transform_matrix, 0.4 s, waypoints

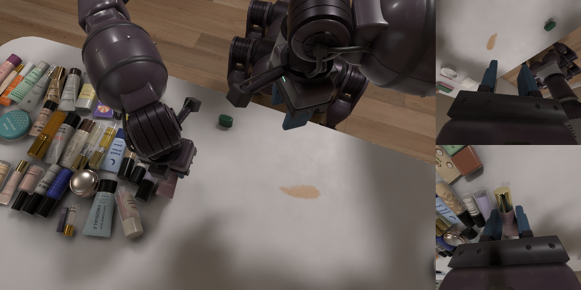R 765 -173 810, -13 3 -99, -4 100 4, 29. L 678 10 984, 0 1 -100, -81 -59 0, 40. Camera 1011 0 1423, -46 -15 -88, -34 94 2
right matrix: -0.991 -0.038 -0.129 0.765 -0.043 0.999 0.031 -0.173 0.128 0.036 -0.991 0.810; gripper: 0.029
left matrix: 0.593 -0.805 -0.003 0.678 -0.805 -0.593 0.005 0.010 -0.006 -0.001 -1.000 0.984; gripper: 0.040

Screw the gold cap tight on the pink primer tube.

right matrix: -0.995 -0.083 -0.048 0.776 -0.083 0.997 -0.007 -0.175 0.048 -0.003 -0.999 0.767; gripper: 0.019
left matrix: 0.593 -0.805 -0.004 0.678 -0.805 -0.593 0.005 0.010 -0.007 0.000 -1.000 0.983
